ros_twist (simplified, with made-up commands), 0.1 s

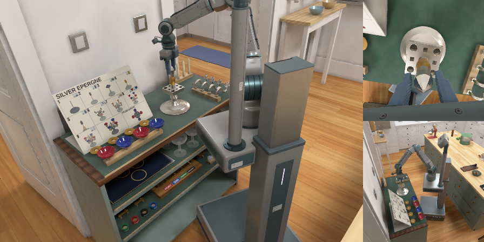R 472 224 241, 0 -1 -100, 64 -77 1, 38. Base. Camera -857 610 839, 79 -25 -55, -34 -94 -7

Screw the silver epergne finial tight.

twist: {linear: {x: -0.008, y: 0.000, z: 0.001}, angular: {x: 0.00, y: -0.01, z: 0.06}}
gripper: {position: 0.000}
cmd_vel: {linear: {x: 0.000, y: 0.000}, angular: {z: 0.00}}
